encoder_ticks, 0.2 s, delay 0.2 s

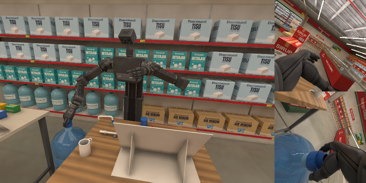R joints 35 48 -61 93 18 -56 31, 544 -290 16, 6 -37 -93, 96 28 -5, 66, tips 13 0 105, 20 80 105, 5 79 106, -9 36 48, -18 35 44. L joints 16 70 -5 144 29 -43 130, 473 183 451, 51 -84 -17, -86 -49 -13, 81, tips 13 10 103, 18 -89 104, 3 -89 105, -11 -90 102, -24 -88 86. Torso joints 785. Base. Camera 1191 487 574, -90 -31 -30, -34 94 5
2451,2596,1355,3104,2257,1411,2399,66,13,0,105,20,80,105,5,79,106,-9,36,48,-18,35,44,2228,2842,1986,3687,2381,1562,3525,81,13,10,103,18,-89,104,3,-89,105,-11,-90,102,-24,-88,86,785,0,0,2048

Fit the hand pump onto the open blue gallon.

2631,2594,1254,2860,3028,1441,1407,75,13,-5,105,20,83,105,5,84,106,-9,35,53,-18,34,49,2231,2841,1982,3685,2382,1563,3523,81,13,10,103,18,-89,104,3,-89,105,-11,-90,102,-24,-88,86,785,0,0,2048
